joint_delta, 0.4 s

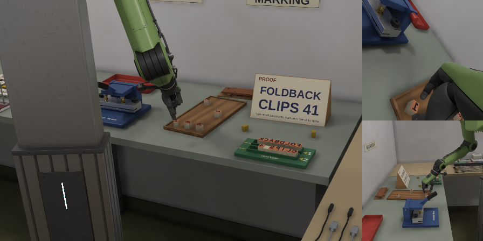R joints -31 19 103 -35 11, 293 -287 62, 0 -17 -99, 100 2 0, 17, tips 15 25 124, 15 69 125, 6 44 74, -10 40 66. Torso joints 924. Base. Camera -1450 -482 813, 91 9 -41, 7 -100 -6

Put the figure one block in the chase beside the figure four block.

R515497477512489499t500501500i500500500m500500500r500500500 B500500500
